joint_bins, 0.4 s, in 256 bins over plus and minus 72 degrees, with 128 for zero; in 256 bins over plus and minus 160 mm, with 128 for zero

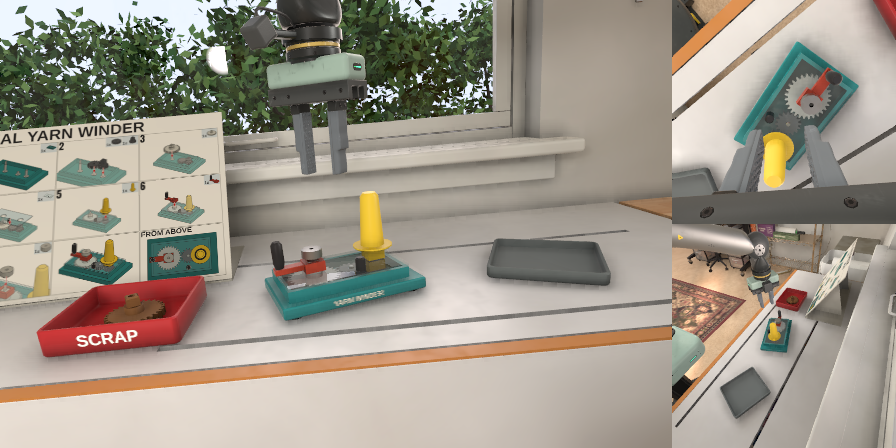R joints -46 26 0 82 0 71 78, 426 402 185, 0 0 -100, 53 85 0, 35. Torso joints 393. Camera -106 393 242, 97 0 -24, -2 -100 -9

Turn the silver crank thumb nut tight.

128 126 128 128 128 130 128 80 128
